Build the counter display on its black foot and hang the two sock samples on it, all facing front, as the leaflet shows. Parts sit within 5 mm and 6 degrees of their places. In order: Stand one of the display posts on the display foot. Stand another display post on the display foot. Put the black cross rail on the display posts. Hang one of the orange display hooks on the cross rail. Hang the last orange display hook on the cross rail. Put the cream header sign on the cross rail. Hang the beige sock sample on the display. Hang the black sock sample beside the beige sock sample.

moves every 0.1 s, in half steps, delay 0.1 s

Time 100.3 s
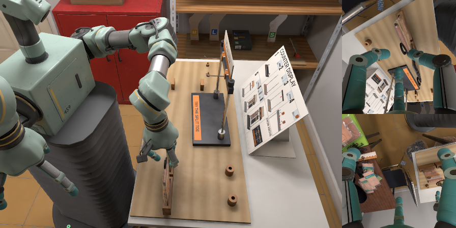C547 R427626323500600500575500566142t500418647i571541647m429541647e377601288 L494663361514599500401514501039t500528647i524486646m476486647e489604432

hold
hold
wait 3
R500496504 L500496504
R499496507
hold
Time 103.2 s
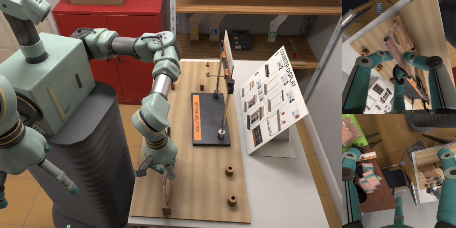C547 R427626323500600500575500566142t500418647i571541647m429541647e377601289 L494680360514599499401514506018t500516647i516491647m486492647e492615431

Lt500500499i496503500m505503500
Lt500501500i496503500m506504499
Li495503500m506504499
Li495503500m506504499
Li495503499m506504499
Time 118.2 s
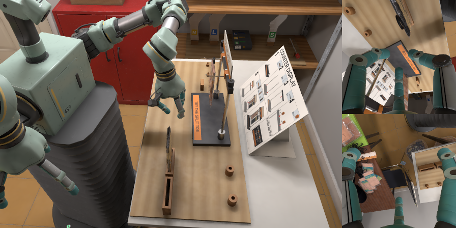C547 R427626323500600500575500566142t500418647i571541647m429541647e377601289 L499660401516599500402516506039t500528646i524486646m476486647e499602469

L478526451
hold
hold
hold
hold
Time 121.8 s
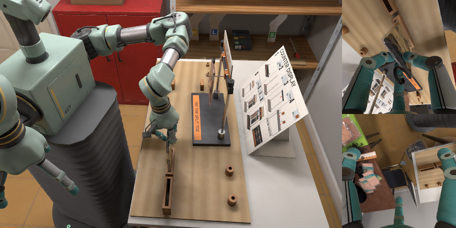C547 R427626323500600500575500566142t500418647i571541647m429541647e377601289 L496680393515599499401515507014t500518647i511493647m489493647e503615462

Li494504499
Li494504499
Lt500496499i495504497m504502499
Lt500493497i492506494m508505496
Lt500490496i490507492m511506494
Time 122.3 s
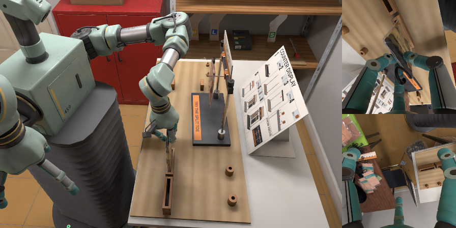C547 R427626323500600500575500566142t500418647i571541647m429541647e377601289 L496680393515599499401515507010t500518647i506495647m489493646e503615462

hold
Lt500490496i491508494m507505496
Li492508494
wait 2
L499474503
L499450503
L499426503
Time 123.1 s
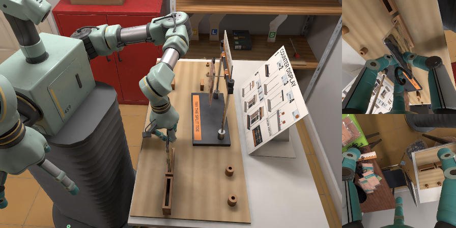C547 R427626323500600500575500566142t500418647i571541647m429541647e377601289 L496679393514599499401515507006t500517646i505495646m492494645e503614462

L499418503
L502426508
L506440517
L515458539
L527472563499500498500
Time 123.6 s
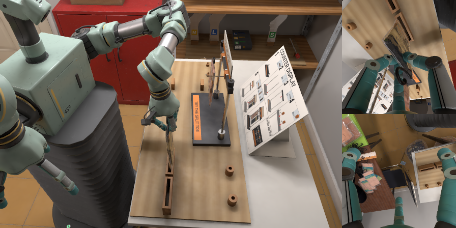C547 R427626323500600500575500566142t500418647i571541647m429541647e377601289 L496665394515599499401515507006t500517647i504495646m492495645e500605463

L538480590498498496500
L546486611499498494500
L553486625499498494500
L559488632499500494500e488506629
L561490635499498494500e483514631
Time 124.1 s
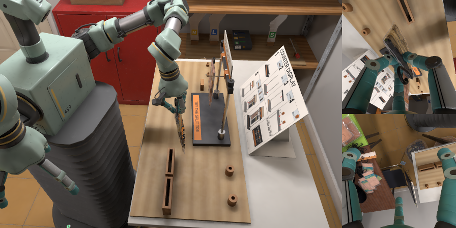C547 R427626323500600500575500566142t500418647i571541647m429541647e377601289 L506662415518598498402518506006t500517647i504495646m492495645e499603486

L562492632499498494500
L562494628501498493500
L559494618
L555494598500500496500
L548494574500500496500
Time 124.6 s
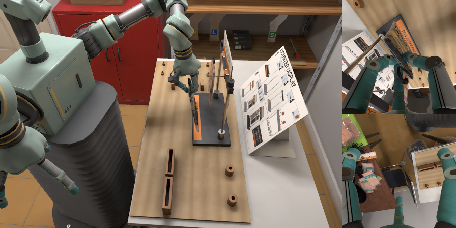C547 R427626323500600500575500566142t500418647i571541647m429541647e377601288 L518661437521598498402521505006t500517647i504495646m492495645e495605506

L547496546
L545498522
L533498508
L519498502
hold
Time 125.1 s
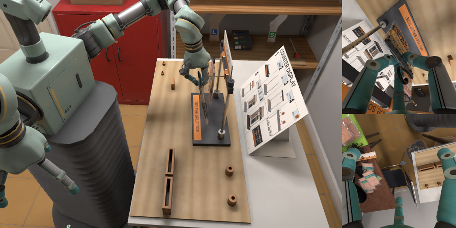C547 R427626323500600500575500566142t500418647i571541647m429541647e377601289 L527660444523597498403523505006t500517647i504495646m492495645e493607513

hold
hold
L507496501498500496500
L519496502500500496500
L530498501500500496500
L534498501
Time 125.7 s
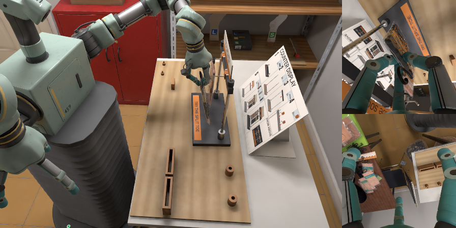C547 R427626323500600500575500566142t500418647i571541647m429541647e377601289 L529660444524597498403524505006t500517647i504495646m492495645e493607512

L536500500
L536500500499500498500
L533504499
L531506500
L530510498
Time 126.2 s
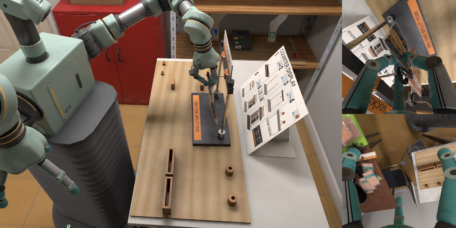C547 R427626323500600500575500566142t500418647i571541647m429541647e377601289 L536661444525597498403525505006t500517647i504495646m492495645e494608510

L527514500
L518512500
hold
L503500501
hold
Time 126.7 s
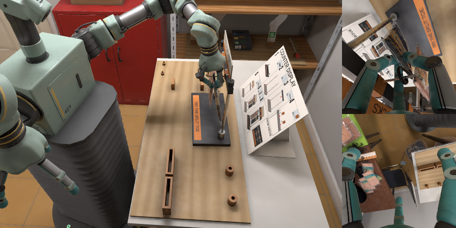C547 R427626323500600500575500566142t500418647i571541647m429541647e377601289 L540663443525597498403525505006t500517647i504495646m492495645e495609508

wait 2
Lt500492496i493506495
Lt500496498i497503498m503502498
Lt500501500i501500500m499500500
Lt500502500i502499500m498499500
Lt500503500i503498500m497498500
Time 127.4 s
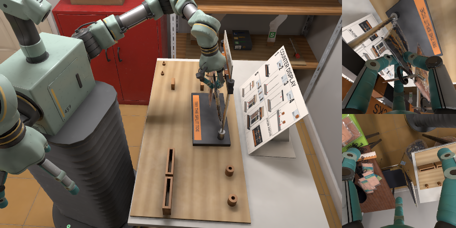C547 R427626323500600500575500566142t500418647i571541647m429541647e377601289 L541663443525597498403525505008t500518647i505494646m491494645e495609508

Lt500503500i504498500m496498500
Lt500507500i512494500m492496501
Li512495501m492496502
Lt500503500
Lt500499500m496498501
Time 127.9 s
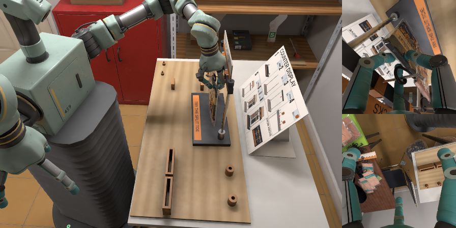C547 R427626323500600500575500566142t500418647i571541647m429541647e377601289 L541663443525597498403525505025t500525647i514490646m484491646e495609508

Lt500497499
L497498504500500496500t500497500i501500500
L497498504500500491500i501500500
L497498504500498487500
L499496503499498485500
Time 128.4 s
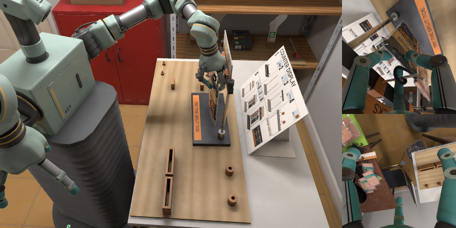C547 R427626323500600500575500566142t500418647i571541647m429541647e377601289 L541663443527596498404527505029t500523647i519488647m481489647e495609509

L497498504499498485500
L498498505499498485500
L498498505501498484500
L499498503501498484500
L501498502500498487500
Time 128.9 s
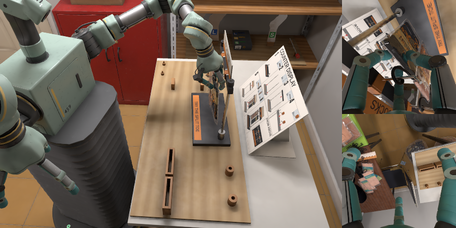C547 R427626323500600500575500566142t500418647i571541647m429541647e377601289 L541663444538593498408538504029t500523647i520488647m480489647e494609511

L502498504
L502498504
L502498504
hold
L498498501
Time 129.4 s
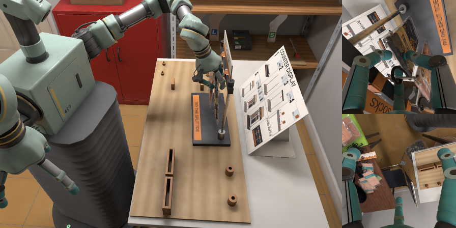C547 R427626323500600500575500566142t500418647i571541647m429541647e377601289 L542663444542591498409542503029t500523647i520488647m480489647e494609512

L494498501
L491498500
L487498502
L487496502
L488498504
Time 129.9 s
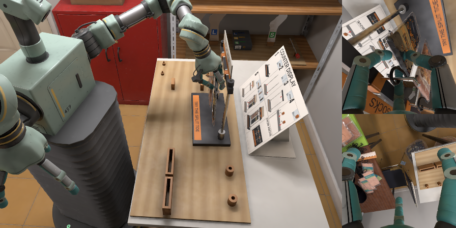C547 R427626323500600500575500566142t500418647i571541647m429541647e377601289 L541663444542591498409542503029t500523647i520488647m480489647e494609512

L490498503
L490498503
L490498503
L492496502
L494498501t500502500i502499500m498499500
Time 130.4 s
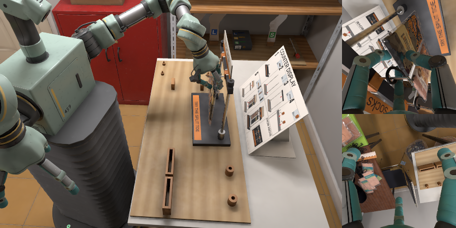C547 R427626323500600500575500566142t500418647i571541647m429541647e377601289 L539663444542591498409542503029t500523647i520488647m480489647e494609513

Lt500510500i509495500m491495500
L496498500t500512500i510494500m489494500
hold
hold
hold
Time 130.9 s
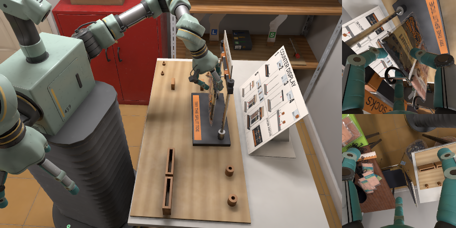C547 R427626323500600500575500566142t500418647i571541647m429541647e377601289 L539663444542591498409542503050t500534647i528483647m471483647e494609513

hold
hold
L499498503
hold
hold
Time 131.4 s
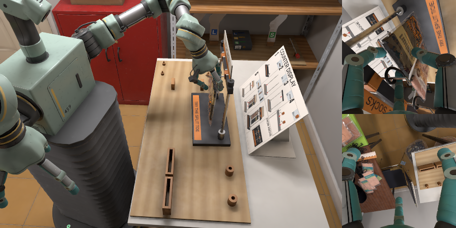C547 R427626323500600500575500566142t500418647i571541647m429541647e377601289 L539663444542591498409542503054t500535647i530482647m469482647e494609513

hold
hold
hold
hold
hold
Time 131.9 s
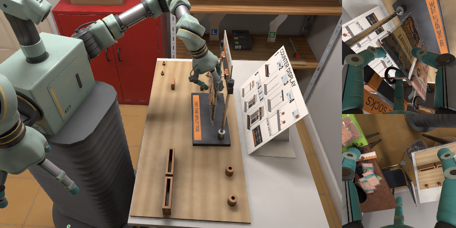C547 R427626323500600500575500566142t500418647i571541647m429541647e377601289 L539663444542591498409542503054t500535647i530482647m469482647e493609513

hold
hold
L494478501
L487458502
L474442502
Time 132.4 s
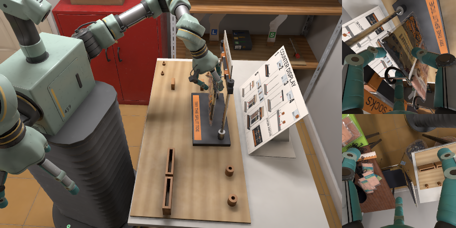C547 R427626323500600500575500566142t500418647i571541647m429541647e377601289 L539663444542591498409542503054t500535647i530482647m469482647e493609513

L463438503501500502500
L457440504501500506500
L456438502501500511500
L459436503501500515500
L459434503500498518500
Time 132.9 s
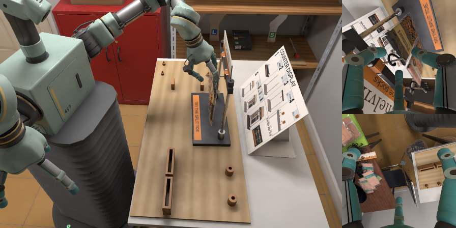C547 R427626323500600500575500566142t500418647i571541647m429541647e377601289 L532652444540592499408540503054t500535647i530482647m469482647e490602513

L451430509501488520500
L441426516500478522500
L424428531498466523500
L411434546497460526500
L401444561495458527500
